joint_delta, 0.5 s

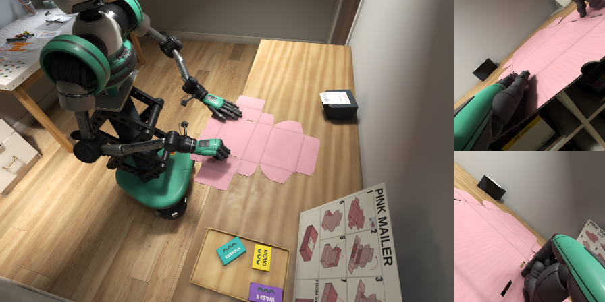R joints -7 20 5 115 16 -31 4, 526 -291 812, 54 0 -84, 84 4 54, 0, tips 21 44 80, 18 47 124, 6 44 74, -10 40 66, -22 39 60. L joints 39 29 -70 105 -8 -53 61, 484 -32 757, 30 -12 -95, -87 36 -32, 30, tips 55 -104 74, 26 -144 97, 2 -154 101, -18 -145 98, -40 -123 85. Torso joints 242. Base. Camera 616 -870 1591, -9 61 -79, 100 7 -6

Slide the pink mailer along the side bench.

R490492497505494498500500t500501500i501492497m500500500r500501500l500500500 L465527494558479471506496t500500500i500501500m504508508r500501500l500501501 B500500500
